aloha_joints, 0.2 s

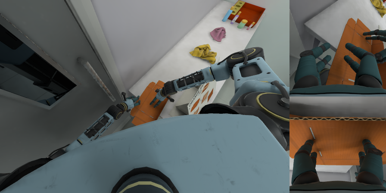R joints 68 53 -124 108 39 -36 -48, 363 -198 18, 20 18 -96, -67 74 0, 112, tips 18 -67 131, 19 67 130, -19 66 131, -19 -66 131. L joints 6 24 -56 91 23 -23 123, 398 -36 32, 45 -64 -62, -42 -77 48, 35, tips 19 26 131, 19 -26 131, -19 -25 131, -19 25 131. Torso joints 840. Base. Head -17 66. Camera 108 -17 717, 39 -12 -91, -30 -95 0
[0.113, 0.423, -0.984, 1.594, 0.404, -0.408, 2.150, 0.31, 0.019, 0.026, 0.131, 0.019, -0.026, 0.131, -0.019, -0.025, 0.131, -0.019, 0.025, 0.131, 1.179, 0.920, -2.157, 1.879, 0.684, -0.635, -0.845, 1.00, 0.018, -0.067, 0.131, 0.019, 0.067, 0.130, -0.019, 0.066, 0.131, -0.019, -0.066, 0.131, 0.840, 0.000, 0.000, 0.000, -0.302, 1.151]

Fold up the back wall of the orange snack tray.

[0.096, 0.401, -0.999, 1.542, 0.438, -0.341, 2.136, 0.32, 0.019, 0.025, 0.131, 0.019, -0.026, 0.131, -0.019, -0.026, 0.131, -0.019, 0.025, 0.131, 1.148, 0.911, -2.147, 1.867, 0.621, -0.642, -0.806, 0.92, 0.020, -0.064, 0.132, 0.019, 0.061, 0.133, -0.019, 0.066, 0.131, -0.019, -0.066, 0.131, 0.839, 0.000, 0.000, 0.000, -0.300, 1.149]
